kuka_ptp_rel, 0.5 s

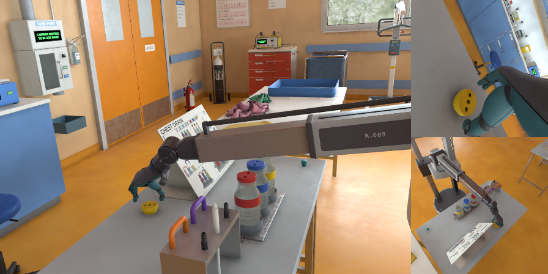R joints -16 81 296 -14 -41 -10, 912 214 815, 16 -31 -94, 89 45 1, 76, tips 15 2 122, 23 93 122, 6 93 123, -8 32 78, -18 32 70. Torso joints 627. Base. Camera 73 1001 1374, 56 -77 -30, -82 -57 -6

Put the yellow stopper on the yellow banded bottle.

PTP_REL {A1 0.11, A2 -2.06, A3 5.6, A4 -0.49, A5 2.02, A6 0.61}
GRIP(70.8)
SET_thumb({thumb_x -0.1, thumb_y 1.5, thumb_z -1.0})
SET_index({index_x 0.0, index_y -2.5, index_z 0.4})
SET_middle({middle_x 0.0, middle_y 0.4, middle_z 0.0})
SET_ring({ring_x 0.0, ring_y -0.2, ring_z 1.2})
SET_little({little_x -0.2, little_y -0.2, little_z 0.8})
